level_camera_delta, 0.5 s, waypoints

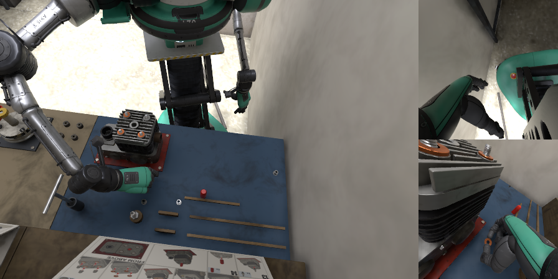R -171 726 250, -3 98 21, 99 0 15, 6, tips 18 31 107, 18 60 109, 7 44 67, -10 42 60, -21 40 54. L 163 886 707, -39 76 52, -56 -65 51, 96, tips 15 12 123, 21 -106 124, 4 -106 125, -13 -107 122, -28 -104 102. Base. Camera 1522, 5 87 48, 100 -6 0

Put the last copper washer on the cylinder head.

R501370503500500500497t499502498i500496498m500500500r500500500l500500500 L500500500 B500500500
